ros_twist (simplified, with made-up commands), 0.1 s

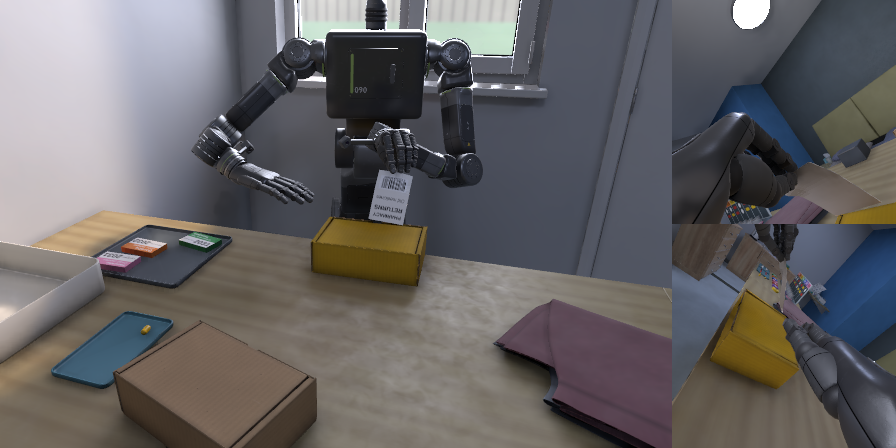R 487 -231 899, 16 34 -93, 39 84 38, 29, tips 56 104 74, 26 143 97, 4 153 102, -18 145 97, -40 123 85. L 489 33 1012, 84 14 -53, -53 -8 -85, 0, tips 15 -39 124, 21 -50 125, 4 -51 125, -13 -47 122, -28 -49 110. Base. Camera 1510 -53 1321, -92 -4 -40, -4 100 0

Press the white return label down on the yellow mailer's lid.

right_twist: {linear: {x: 0.000, y: 0.000, z: 0.000}, angular: {x: 0.00, y: 0.00, z: 0.00}}
right_gripper: {position: 0.029}
right_thumb: {thumb_x: 0.000, thumb_y: 0.000, thumb_z: 0.000}
right_index: {index_x: 0.000, index_y: 0.000, index_z: 0.000}
right_middle: {middle_x: 0.000, middle_y: 0.000, middle_z: 0.000}
right_ring: {ring_x: 0.000, ring_y: 0.000, ring_z: 0.000}
right_little: {little_x: 0.000, little_y: 0.000, little_z: 0.000}
left_twist: {linear: {x: 0.000, y: 0.000, z: 0.000}, angular: {x: 0.00, y: 0.00, z: 0.00}}
left_gripper: {position: 0.000}
left_thumb: {thumb_x: 0.000, thumb_y: 0.000, thumb_z: 0.000}
left_index: {index_x: 0.000, index_y: 0.000, index_z: 0.000}
left_middle: {middle_x: 0.000, middle_y: 0.000, middle_z: 0.000}
left_ring: {ring_x: 0.000, ring_y: 0.000, ring_z: 0.000}
left_little: {little_x: 0.000, little_y: 0.000, little_z: 0.000}
cmd_vel: {linear: {x: 0.000, y: 0.000}, angular: {z: 0.00}}
